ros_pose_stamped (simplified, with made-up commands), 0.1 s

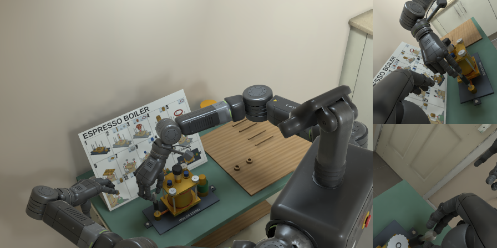R 529 30 137, 0 0 -100, 16 99 0, 18, tips 15 30 124, 24 63 125, 7 63 125, -10 41 66, -21 40 59. L 596 194 208, -3 -28 -96, 10 95 -28, 96, tips 15 12 123, 21 -106 124, 4 -106 125, -13 -107 122, -28 -104 102. Base. Camera -147 727 1281, 45 -60 -66, -83 -56 -6
right_pose: {position: {x: 0.5290, y: 0.0304, z: 0.1370}, orientation: {x: 0.081, y: 0.997, z: -0.001, w: 0.001}}
right_gripper: {position: 0.0179}
right_thumb: {thumb_x: 0.0145, thumb_y: 0.0302, thumb_z: 0.1240}
right_index: {index_x: 0.0242, index_y: 0.0631, index_z: 0.1252}
right_middle: {middle_x: 0.0067, middle_y: 0.0632, middle_z: 0.1252}
right_ring: {ring_x: -0.0099, ring_y: 0.0406, ring_z: 0.0655}
right_little: {little_x: -0.0214, little_y: 0.0398, little_z: 0.0589}
left_pose: {position: {x: 0.5965, y: 0.1943, z: 0.2083}, orientation: {x: -0.051, y: -0.988, z: 0.143, w: 0.009}}
left_gripper: {position: 0.0960}
left_thumb: {thumb_x: 0.0150, thumb_y: 0.0120, thumb_z: 0.1231}
left_index: {index_x: 0.0211, index_y: -0.1057, index_z: 0.1242}
left_middle: {middle_x: 0.0040, middle_y: -0.1062, middle_z: 0.1253}
left_ring: {ring_x: -0.0125, ring_y: -0.1069, ring_z: 0.1215}
left_little: {little_x: -0.0281, little_y: -0.1044, little_z: 0.1022}
base: {forward: 0.0000, left: 0.0000, turn_left: 0.000}

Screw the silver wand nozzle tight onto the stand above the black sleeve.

right_pose: {position: {x: 0.5294, y: 0.0292, z: 0.1347}, orientation: {x: -0.124, y: 0.992, z: -0.001, w: 0.001}}
right_thumb: {thumb_x: 0.0146, thumb_y: 0.0300, thumb_z: 0.1240}
right_index: {index_x: 0.0242, index_y: 0.0632, index_z: 0.1252}
right_ring: {ring_x: -0.0099, ring_y: 0.0402, ring_z: 0.0659}
right_little: {little_x: -0.0208, little_y: 0.0388, little_z: 0.0595}
left_pose: {position: {x: 0.5965, y: 0.1946, z: 0.2082}, orientation: {x: -0.051, y: -0.988, z: 0.144, w: 0.010}}
